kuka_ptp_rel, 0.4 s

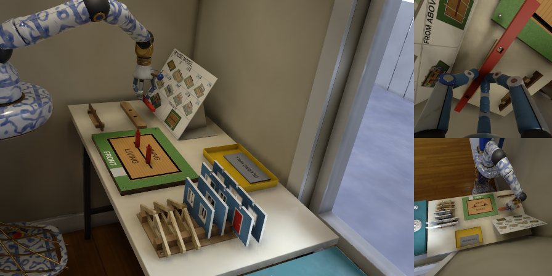R joints 11 60 42 78 135 -57 41, 611 125 98, 3 0 -100, -100 1 -3, 10, tips 0 -18 147, 6 9 143, -7 9 143. Torso joints 577. Base. Camera 37 -1395 764, 46 76 -46, 88 -46 13

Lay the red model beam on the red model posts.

PTP_REL {A1 13.15, A2 -6.36, A3 0.95, A4 12.68, A5 -0.66, A6 5.75, A7 -5.47}
GRIP(0.0)
